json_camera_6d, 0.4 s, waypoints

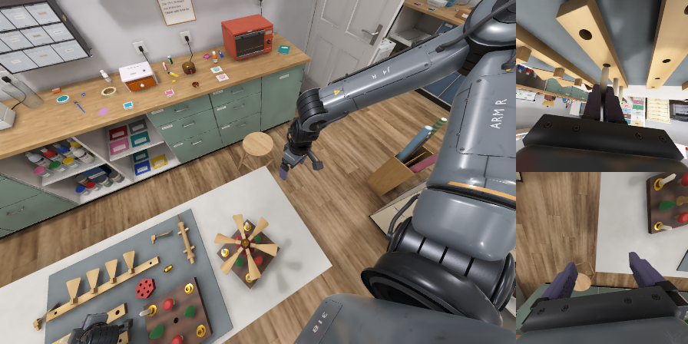R 132 -15 665, 0 51 86, -72 60 -36, 94. L -594 534 590, -77 31 56, -2 86 -51, 12. Base. Camera 863, 0 -51 -86
{"right": {"position": [0.132, -0.015, 0.665], "rotation": [0.693, 0.621, -0.366, -0.720, 0.595, -0.356], "gripper": 0.094}, "left": {"position": [-0.594, 0.534, 0.590], "rotation": [0.642, 0.404, 0.651, -0.024, 0.860, -0.510], "gripper": 0.012}, "base": [0.000, 0.000, 0.000]}

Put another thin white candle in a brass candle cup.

{"right": {"position": [0.132, -0.015, 0.665], "rotation": [0.693, 0.621, -0.366, -0.721, 0.595, -0.355], "gripper": 0.094}, "left": {"position": [-0.548, 0.522, 0.539], "rotation": [0.629, 0.497, 0.597, -0.192, 0.844, -0.500], "gripper": 0.000}, "base": [0.000, 0.000, 0.000]}
